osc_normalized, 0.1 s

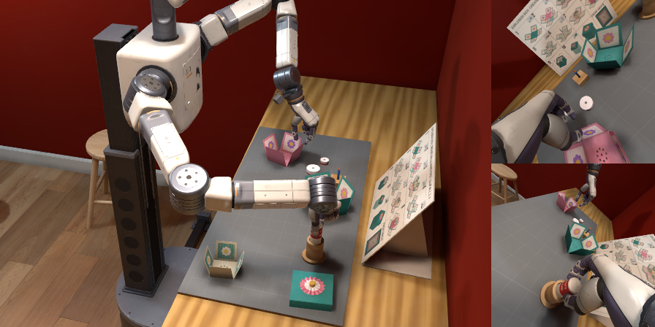R 578 -292 117, 0 -1 -100, 1 100 -1, 25, tips 16 26 124, 24 66 125, 6 66 125, -10 40 63, -21 39 57. L 457 169 116, -16 3 -99, -96 22 16, 11, tips 15 -29 124, 15 -65 125, 6 -44 74, -10 -40 66, -22 -39 59. Base. Camera 677 -1499 1123, -20 81 -55, 97 25 1

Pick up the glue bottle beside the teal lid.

[0.000, 0.003, 0.104, 0.000, 0.000, 0.000, 0.80, 0.000, 0.000, 0.000, 0.000, 0.000, 0.000, 0.000, 0.000, 0.000, 0.000, 0.000, 0.000, 0.004, 0.007, -0.009, 0.000, 0.000, 0.000, 0.000, 0.000, 0.000, 0.79, 0.000, 0.000, 0.000, 0.000, 0.000, 0.000, 0.000, 0.000, 0.000, 0.000, 0.000, 0.000, 0.000, 0.000, 0.000, 0.000, 0.000, 0.000]
